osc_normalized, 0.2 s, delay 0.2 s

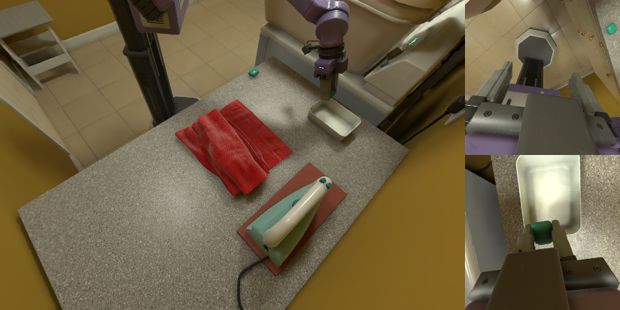R 668 -451 86, 31 -29 -91, -66 -75 1, 31. L 358 -29 310, 0 0 -100, 0 -100 0, 94. Camera 351 -990 586, 2 49 -87, 100 5 5

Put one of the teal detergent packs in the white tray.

[0.109, -0.180, -0.031, -0.010, -0.035, -0.058, 0.39, 0.000, 0.000, 0.000, 0.000, 0.000, 0.000, -1.00]
